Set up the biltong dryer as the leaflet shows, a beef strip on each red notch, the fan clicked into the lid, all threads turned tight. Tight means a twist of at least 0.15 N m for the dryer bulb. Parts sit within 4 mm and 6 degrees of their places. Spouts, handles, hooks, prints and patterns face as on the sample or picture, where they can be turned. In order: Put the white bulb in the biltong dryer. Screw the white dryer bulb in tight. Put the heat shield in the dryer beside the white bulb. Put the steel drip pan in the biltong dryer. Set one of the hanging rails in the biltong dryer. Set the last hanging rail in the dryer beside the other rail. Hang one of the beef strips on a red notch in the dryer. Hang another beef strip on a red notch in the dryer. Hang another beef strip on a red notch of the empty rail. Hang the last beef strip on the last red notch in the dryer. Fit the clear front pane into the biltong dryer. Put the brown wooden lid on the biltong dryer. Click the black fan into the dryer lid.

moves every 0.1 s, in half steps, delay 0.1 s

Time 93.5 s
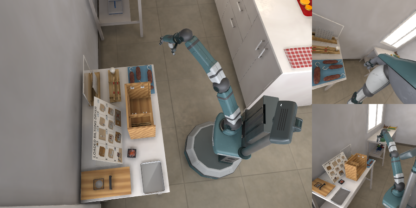C566 R523804484500600500429500570096t515488623i521606624m504606625e601796413

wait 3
Re506486494
Re508478491
Re511474491
R500502500e511472491
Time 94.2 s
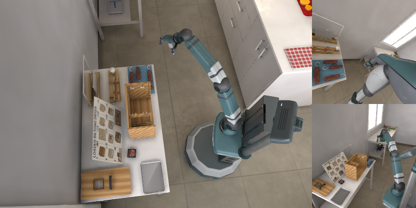C566 R523804484500600500429500570096t515488623i521606624m504606625e602794412

Re512468489
Re512466489
Re512462489
Re512460489
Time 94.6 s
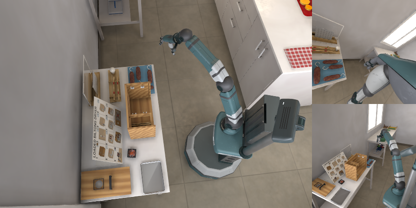C566 R523804484500600500429500570096t515488623i521606624m504606625e605786409

Re512456489
Re511456491
Re511454491
Re509452489
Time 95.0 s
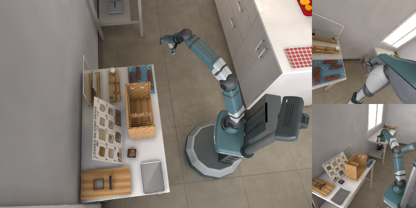C566 R523804484500600500429500570096t515488623i521606624m504606625e607779407

Re508452491
R500502500e507454493
Re506454494
Re506454494
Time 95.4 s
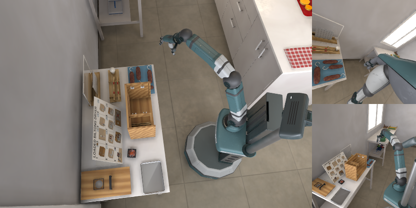C566 R523805484500600500429500570096t515488623i521606624m504606625e608768406

Re505454496
Re502456497
Re501456498
Re501456498
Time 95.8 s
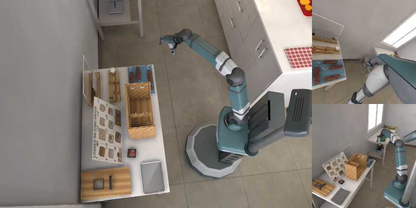C566 R523805484500600500429500570096t515488623i521606624m504606625e609756405

Re500456500
Re500458500
Re499460502
Re499460502
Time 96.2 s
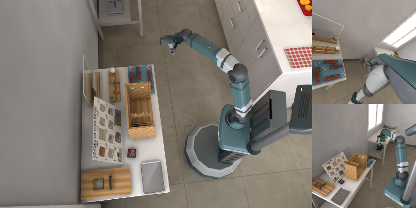C566 R523805484500600500429500570096t515488623i521606624m504606625e609749405

Re498460503
Re498460503
Re498460503
R500498500e495460504
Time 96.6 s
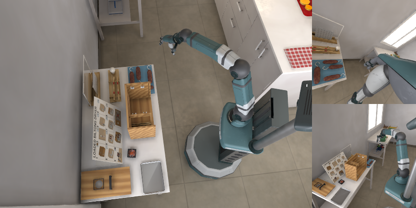C566 R523805484500600500429500570096t515488623i521606624m504606625e609741405

Re495460504
Re495466504
Re495472504
Re498478503
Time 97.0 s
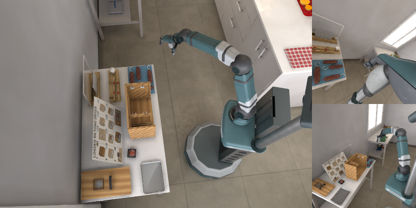C566 R523804484500600500429500570096t515488623i521606624m504606625e608731407

Re498482503
Re498484503
hold
R500498500e499490502
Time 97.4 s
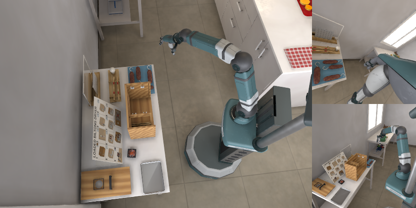C566 R523805484500600500429500570096t515488623i521606624m504606625e607728407

Re499490502
hold
hold
hold
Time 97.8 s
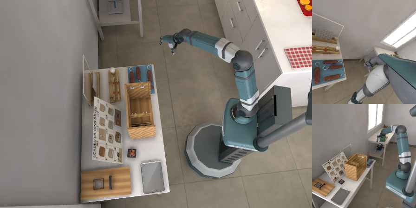C566 R523805484500600500429500570096t515488623i521606624m504606625e607727407

hold
R493502486502496501500t500505501i500495501m500494500
R482510469506490502500t500512501i500488501m500488500
R470518447512482503500i500486501m500488500
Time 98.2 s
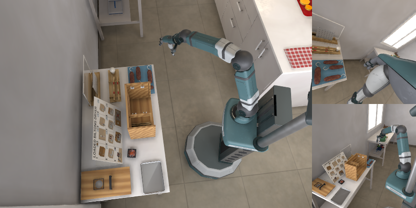C566 R521805481499600501427498568092t515493624i521600626m504601625e607726406

R459524428514474504500t500513500i500488500m500488500
R452528413517470507500t500505500i500499500m500498500
R446532404519468508500t500514501i500492501m500495500
R443534400519466508500t500505500i500496500m500495500
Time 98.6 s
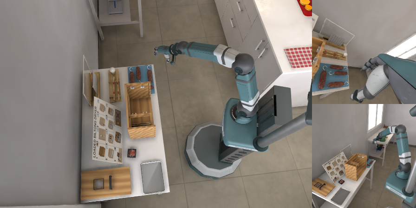C566 R511811465493599513414487550071t515505625i521590626m504592625e606725400

R443534398519466508500i500497500m500495500
R443534398518468509500i500499499m500496500
R445534402518470509500t501514499i500492500m500495500
R452530413516472508500t502530495i499481498m500490498
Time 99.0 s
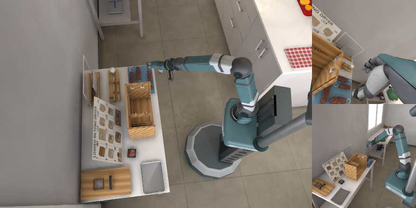C566 R501818447484596523407478529062t515509624i521586626m504586625e603725396

R459526428513478509500t500498500i500501500m500499500
R472518448508484506500m500503500
R483510465505490503500
R492504483
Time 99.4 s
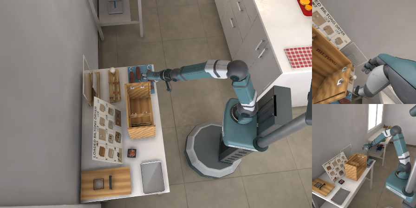C566 R493823433476592529405471512058t515512624i521584626m504585625e598726393

Rt500497500
hold
R498500499
B501500499
B505500492
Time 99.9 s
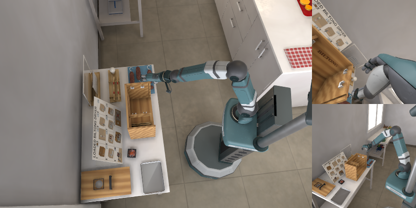C566 R492823433475592529405471511062t515509624i521585626m504585625e598727393

B514500479
R499500502 B525499463
R497502505500500500500 B535498449
B543498439
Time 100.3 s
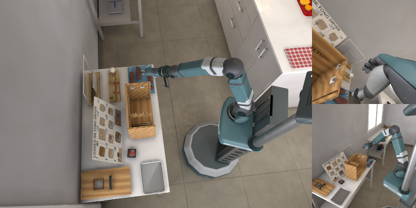C566 R490822446477592531406471519062t515509624i521585626m504585625e594727397

B548497433
B550497428
R501500503 B550497427
B548497431
